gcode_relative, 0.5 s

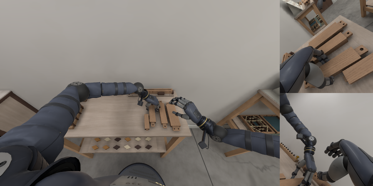R 463 -106 170, 47 73 -50, 27 42 87, 57, tips 15 11 125, 21 83 126, 4 83 125, -12 84 122, -28 86 109. L 523 6 20, -7 -1 -100, -16 99 0, 39, tips 15 -17 125, 24 -72 126, 6 -72 126, -10 -40 66, -22 -39 60. Base. Head 12 47. Camera 128 16 617, 67 14 -73, 21 -98 0

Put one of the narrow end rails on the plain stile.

T1 G91 G1 X0.0 Y0.0 Z0.0 A0.0 B0.0 C0.0 S57.6
T2 G91 G1 X0.6 Y0.4 Z17.7 A0.2 B-0.7 C0.2 S21.7
T2 M100 (thumb) 0.5 -11.8 -3.1
T2 M100 (index) -1.2 7.1 -1.9
T2 M100 (middle) 0.1 6.7 -3.3
T2 M100 (ring) 0.0 0.1 -4.5
T2 M100 (little) 0.6 -0.9 -4.2
